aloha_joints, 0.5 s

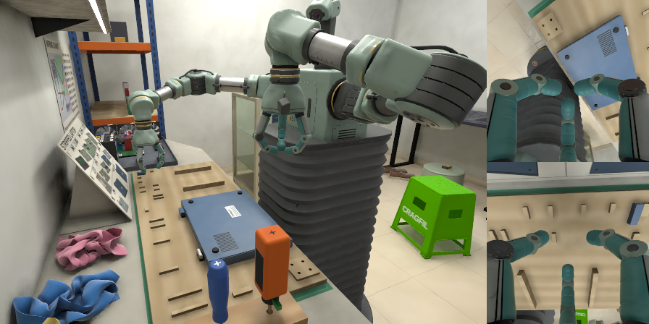R joints 96 37 -110 74 -107 91 -49, 594 -280 86, 0 0 -100, -54 -84 0, 55, tips 0 -36 147, 31 17 147, -31 18 147. L joints 108 63 -78 128 -116 134 19, 348 291 276, 0 0 -100, 100 -1 0, 19, tips 0 17 132, 15 -9 133, -15 -9 133. Torso joints 337. Base. Camera 659 809 467, -37 -87 -33, -92 39 0
[1.877, 1.095, -1.364, 2.228, -2.029, 2.344, 0.325, 0.13, 0.000, 0.017, 0.132, 0.015, -0.009, 0.133, -0.015, -0.009, 0.133, 1.681, 0.639, -1.912, 1.285, -1.876, 1.584, -0.861, 0.39, 0.000, -0.036, 0.147, 0.031, 0.017, 0.147, -0.031, 0.018, 0.147, 0.337, 0.000, 0.000, 0.000]

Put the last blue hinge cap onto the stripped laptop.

[1.877, 1.095, -1.365, 2.228, -2.029, 2.344, 0.325, 0.13, 0.000, 0.017, 0.132, 0.015, -0.009, 0.133, -0.015, -0.009, 0.133, 1.663, 0.696, -1.925, 0.953, -1.840, 1.646, -0.828, 0.39, 0.000, -0.036, 0.147, 0.031, 0.018, 0.147, -0.031, 0.018, 0.147, 0.337, 0.000, 0.000, 0.000]
